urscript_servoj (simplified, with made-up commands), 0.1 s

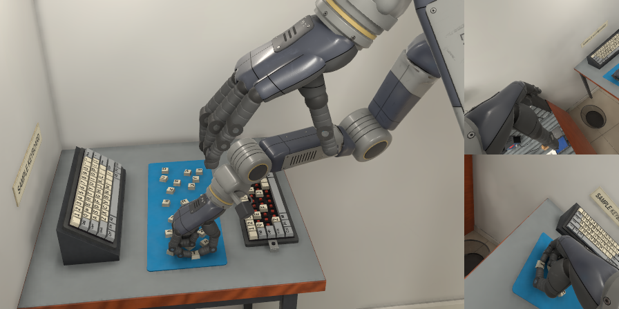R joints 22 29 -54 75 9 -58 24, 568 -87 2, 0 0 -100, 99 17 0, 5, tips 18 31 107, 18 59 109, 6 43 74, -10 40 66, -21 39 60. L joints 54 94 -36 99 75 -115 35, 454 274 475, 0 0 -100, -100 0 0, 96, tips 15 12 123, 21 -106 124, 4 -106 125, -12 -107 122, -28 -104 102. Torso joints 674. Base. Camera 498 743 750, -1 -85 -52, -100 1 0
right: servoj([0.3857, 0.5098, -0.9464, 1.3080, 0.1651, -1.0113, 0.4110])
right: rq_move(242)
right: set_thumb([0.018, 0.031, 0.107])
right: set_index([0.018, 0.059, 0.109])
right: set_middle([0.006, 0.043, 0.074])
right: set_ring([-0.010, 0.040, 0.066])
right: set_little([-0.021, 0.039, 0.060])
left: servoj([0.9342, 1.6471, -0.6256, 1.7269, 1.3117, -2.0098, 0.6099])
left: rq_move(0)
left: set_thumb([0.015, 0.012, 0.123])
left: set_index([0.021, -0.106, 0.124])
left: set_middle([0.004, -0.106, 0.125])
left: set_ring([-0.012, -0.107, 0.122])
left: set_little([-0.028, -0.104, 0.102])
set_torso([0.674])
set_base([0.000, 0.000, 0.0000])

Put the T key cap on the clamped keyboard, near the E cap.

right: servoj([0.3856, 0.5093, -0.9466, 1.3070, 0.1651, -1.0105, 0.4102])
right: rq_move(255)
right: set_thumb([0.018, 0.035, 0.104])
right: set_index([0.019, 0.054, 0.105])
right: set_middle([0.006, 0.043, 0.071])
right: set_ring([-0.010, 0.040, 0.063])
right: set_little([-0.020, 0.039, 0.057])
set_base([0.000, 0.000, 0.0002])
